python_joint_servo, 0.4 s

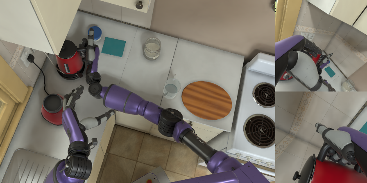R joints 64 -5 -68 34 135 49 23, 1196 -36 184, 90 43 9, 44 -89 -13, 0, tips 114 168 139, 39 73 118, 8 77 111, -21 78 102, -52 86 107. L joints 52 18 -31 134 24 -96 104, 713 35 451, 37 -80 -47, -91 -42 0, 157, tips 26 10 218, 37 -174 220, 7 -174 219, -22 -175 213, -49 -174 184. Torso joints 543. Camera 277 131 1820, 27 -20 -94, -49 -87 5
right.servo_j([1.111, -0.091, -1.189, 0.595, 2.360, 0.852, 0.407])
right.gripper.move(0.000)
right.move_thumb(0.114, 0.168, 0.139)
right.move_index(0.039, 0.073, 0.118)
right.move_middle(0.008, 0.077, 0.111)
right.move_ring(-0.021, 0.078, 0.102)
right.move_little(-0.052, 0.086, 0.107)
left.servo_j([0.900, 0.307, -0.545, 2.339, 0.424, -1.680, 1.814])
left.gripper.move(0.157)
left.move_thumb(0.026, 0.010, 0.218)
left.move_index(0.037, -0.174, 0.220)
left.move_middle(0.007, -0.174, 0.219)
left.move_ring(-0.022, -0.175, 0.213)
left.move_little(-0.049, -0.174, 0.184)
torso.move(0.543)

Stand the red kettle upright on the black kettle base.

right.servo_j([1.116, -0.036, -1.206, 0.661, 2.410, 0.757, 0.373])
right.move_thumb(0.113, 0.168, 0.139)
right.move_index(0.039, 0.073, 0.115)
right.move_middle(0.009, 0.078, 0.108)
right.move_ring(-0.021, 0.079, 0.101)
left.servo_j([0.901, 0.307, -0.545, 2.341, 0.423, -1.682, 1.815])
left.move_index(0.037, -0.173, 0.220)
left.move_little(-0.049, -0.175, 0.183)
